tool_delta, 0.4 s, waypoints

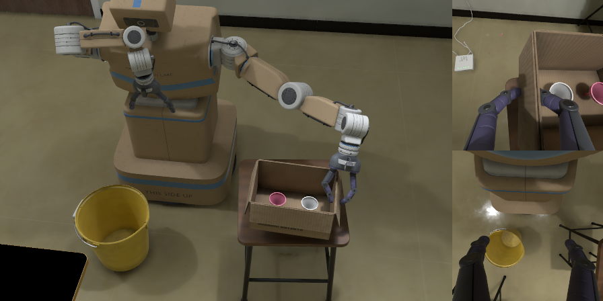R -299 1242 1348, 2 99 12, 99 0 -14, 126, tips 0 -74 146, 0 74 147. L 297 1284 963, -21 80 -56, -98 -14 17, 15, tips 0 15 146, 0 -17 146. Camera 1872, -2 74 68, 100 3 0

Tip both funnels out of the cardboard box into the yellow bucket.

R500500500 L545576534490498512486t500475487i500535480
